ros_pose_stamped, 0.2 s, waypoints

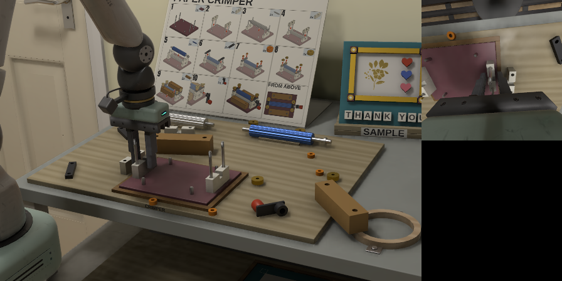R 393 -85 50, 0 0 -100, 0 100 0, 26. Camera -659 -831 611, 81 45 -38, 47 -88 -5
pose: {position: {x: 0.3933, y: -0.0854, z: 0.0496}, orientation: {x: 0.001, y: 1.000, z: 0.001, w: 0.002}}
gripper: {position: 0.0259}

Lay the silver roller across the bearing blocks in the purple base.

pose: {position: {x: 0.3933, y: -0.0854, z: 0.0566}, orientation: {x: 0.001, y: 1.000, z: 0.001, w: 0.002}}
